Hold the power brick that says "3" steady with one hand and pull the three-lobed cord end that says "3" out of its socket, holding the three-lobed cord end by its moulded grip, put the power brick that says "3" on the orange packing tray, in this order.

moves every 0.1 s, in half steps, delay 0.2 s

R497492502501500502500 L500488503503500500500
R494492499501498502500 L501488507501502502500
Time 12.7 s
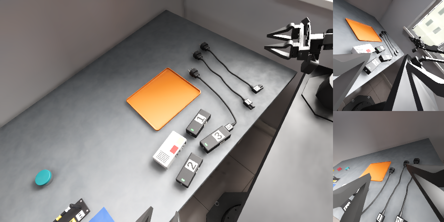C558 R561612377407523529532511594066 L487616258534528590589459479066

R489494496500496497497 L503490513501504504500
R479498489501488492500 L510492525499510508500
R465500482500482487497 L518496539497516515500
R456502473502476480500 L527498550494524518500
R450506466504470476500 L534500560490528523500
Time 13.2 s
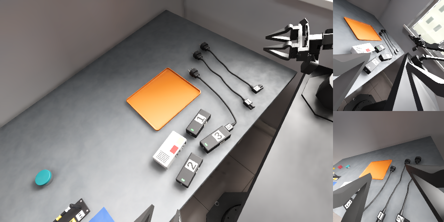C558 R560613376407526526530511595060 L487616259536531588589461477066

R450506456505466473500 L539502569490532526500
R452508451506462472495 L540504573491534530500
R452510446508462471500 L539506576489536531500
R453514443511462471497 L538510577489536531500
R453516440511462471500 L537512580490534533500
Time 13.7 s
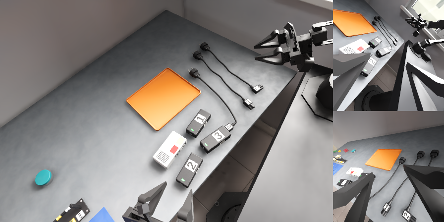C558 R551616367410543506511508599055 L494619271548545576588471462066

R456518438512462473497 L537512583492534532497
R463518437512462473500 L540512583492534532500
R468520434515460473497 L541512582492536532500
R472522433515460473500 L540514580490536533500
R472524433515460473500 L536516578490536533500
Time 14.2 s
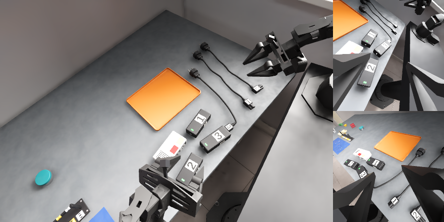C558 R544622354422561487487504599046 L501624286552562559582483445066

R472526433515462473500 L534518575492534532500
R472528435515464473500 L533522571493534533500
R472534435517464474500 L533528568493532533500
R473542437517464474500 L535532564492532532500
R475546443515468478500 L533534558494528528500
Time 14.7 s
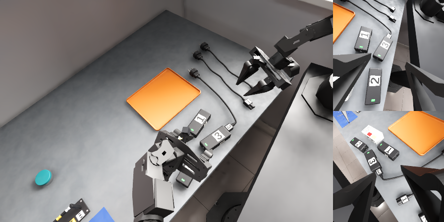C558 R540629341441577475464502593046 L508631301549578540569493428063

R476546450514472482500 L530532551496524524500
R479538463509480488500 L521524542498518517500
R482528474505486493500 L515514532
R485514484503492498500 L507502522504506505500
R487502490
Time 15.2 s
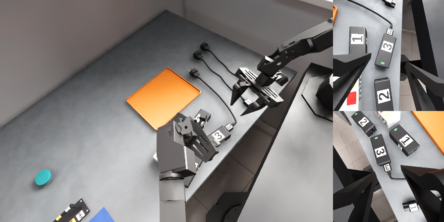C558 R538640330459587473446501584046 L514641310541587526556498417063

hold
hold
R486490498 L503480508
R485496497 L503486508
R483504495501498504500 L502494506504502502500
R479518489501496502500 L501510504505502503500
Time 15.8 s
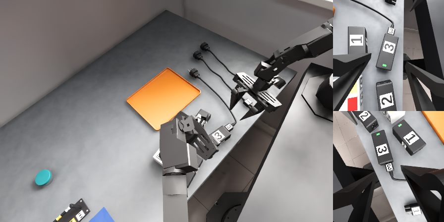C558 R538642329462589473444501583046 L514643312540588525555498417063

R476530486501494502500 L502526503505504506500
R474542483501494502500 L506542501
R475548484 L507552499502504506500
R477548487500498503500 L507554499
R483546491500500503500 L507552502502502503500
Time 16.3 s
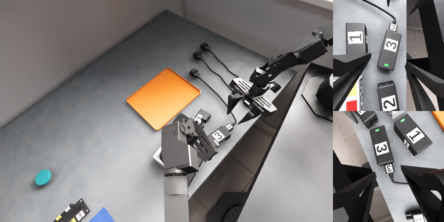C558 R536648327464589473441501581046 L514648312538589525554500416063

R488544494 L505542503
R492538496 L505534503
R496530498 L504522505
R497520500 L504514505
R497510500
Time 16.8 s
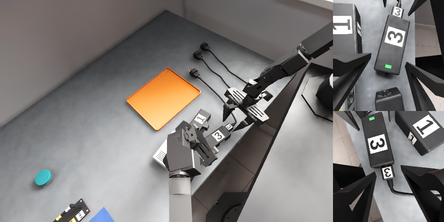C558 R534658326464589473440500580046 L514660311536590524553501415063

R497504500
hold
hold
R496498495 L505488503502500499493
R495498491501500502488 L504486502502500499460
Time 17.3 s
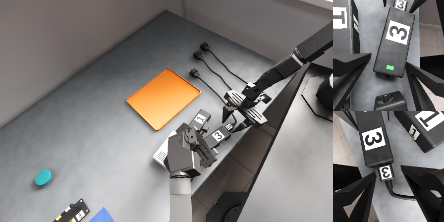C558 R534661325464589473441501580046 L514663311536590524553502415063

L504486502502500499460
R494496492 L504486502503502500490
L504486502503502500490
R492494499500500503500 L504486502503502500490
hold
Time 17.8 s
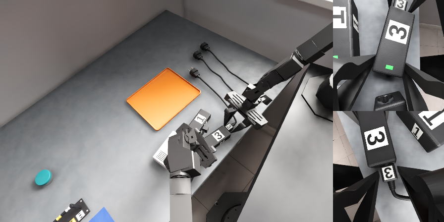C558 R534662324465590473441501581034 L514663311536590524553501415045

R492494499500500503466
hold
hold
hold
hold
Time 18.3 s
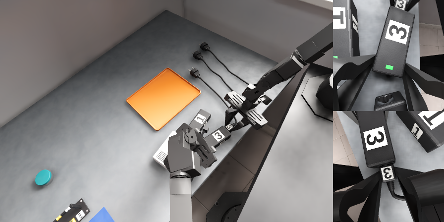C558 R534662325464590473441501581023 L514663311537590524553502415045

hold
L500496500500500500500
L496506495497500500500
R494494502 L489524489494500502500
R497496505 L480540480490500503500
R500498510500502500500 L470550478488500504500
R505502516 L463556476487500506500
R512504521500504497500 L453558476487498506500
R515506526 L445558475
R524504534501504494500 L435558475485496507500
R532504541 L426558474485494507500
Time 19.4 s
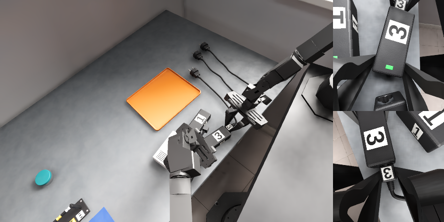C558 R534662325464589473440501580023 L514663311537590524552502415045

R537504547 L419560475485492510500
R537504550 L409560475
hold
L410560476
R502492506
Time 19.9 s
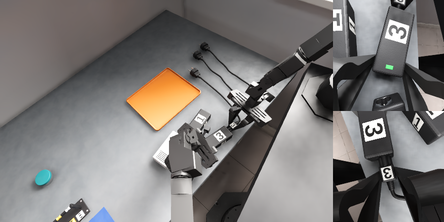C558 R539663328467590473439501579023 L515664311537590524551502414045

hold
hold
R500494503500500503500 L442544485489490506500
R500496503499500506500 L461528492492492503500
R500496503501498507500 L480512498497494502500
R498498504501498507517 L498498501500496500516
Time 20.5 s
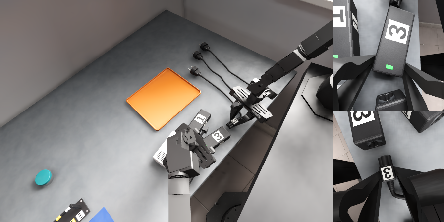C558 R540664331467591474442502581023 L514664311537590524551502414045

R498498504 L501494502502496499500
hold
L504484505
R502498499 L504482505
R503490500 L501474502
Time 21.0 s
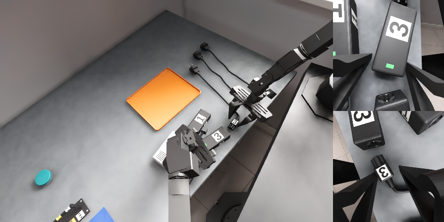C558 R539663331464589473441501581040 L513665310537590524552501415060

R503480500 L497462500
R502460499 L489442496
R495438497500498503506 L481418489
R483422488501498504500 L470392478
R469414476502496506512 L461368470
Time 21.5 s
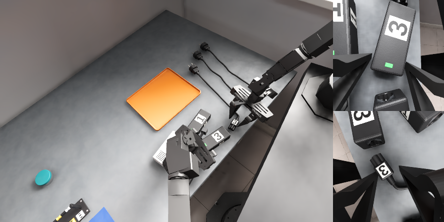C558 R540662331465590473442502581040 L513665309537590523552500415061

R453416460504496505500 L454364455508500501500
R441426447505494503505 L451370441507502499500
R431442442 L451376431
R429460442505494503500 L452382426504502499500
R433482451 L454390429
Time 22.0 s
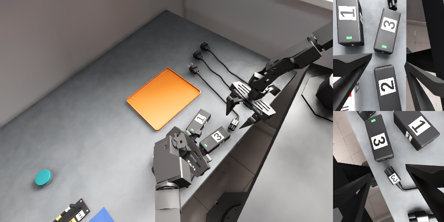C558 R536650326467591474443503582063 L507650301537591521552499415061

R438492457 L459402435
R448494467 L469418448
R459492477 L479432463
L488448479
R481490492
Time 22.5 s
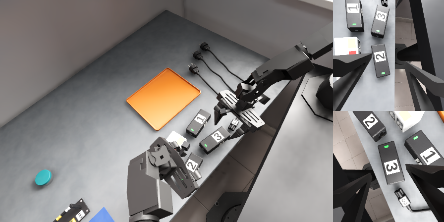C558 R525647317467591475441501581063 L498636287537591520551498414061

hold
R489488496 L500464500
hold
R492492499
R494498502
R495510507498500504500
R495520509497500505500
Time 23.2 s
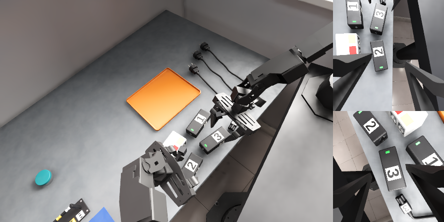C558 R523648315467591475441501581063 L497634284537591520551498414061

R497534512
R496538514498500504500
R496542511
R496540508
R497538505
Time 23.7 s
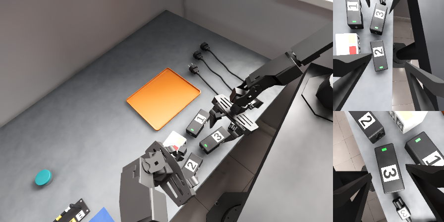C558 R523653317466591474440501580063 L497634284537591520551498414061

R497532502
R496524501
R496514501
R496506501
R497502500
